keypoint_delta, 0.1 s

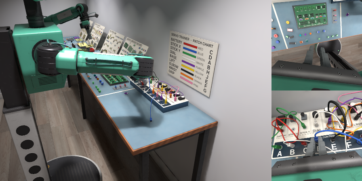R 61 580 1311, 62 71 33, 46 1 -89, 10. L -345 325 1557, 21 97 -13, 12 -16 -98, 19. Base. Camera 669, 0 44 90, 100 0 0

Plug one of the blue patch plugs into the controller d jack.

R501500498506500492496500509 L500500500 B500500500
